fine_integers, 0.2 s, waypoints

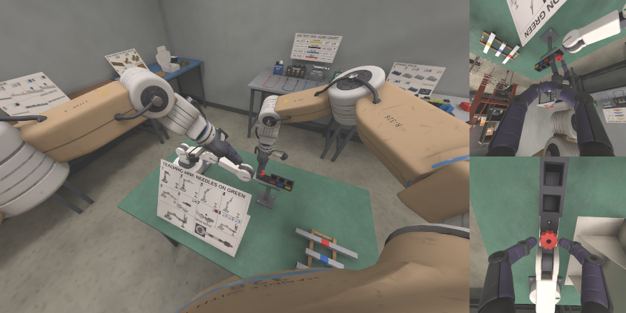R 460 -302 211, 0 -1 -100, -69 72 0, 36, tips 0 -26 146, 0 26 147. L 408 -167 396, 1 -60 -80, 100 5 -3, 0, tips 0 8 146, 0 -1 145. Base. Camera 93 -32 760, 65 -25 -72, -36 -93 0
45987,-30191,21136,11744,-29114,97,3626,0,-2649,14566,0,2637,14672,40830,-16729,39633,18075,19070,-6249,0,0,819,14551,0,-129,14535,0,0,0

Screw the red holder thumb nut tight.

45948,-30220,21095,18624,-25214,176,3713,0,-2683,14570,0,2618,14674,40818,-16734,39641,18076,19069,-6253,0,0,-2106,12681,0,3571,11574,-1,-2,2
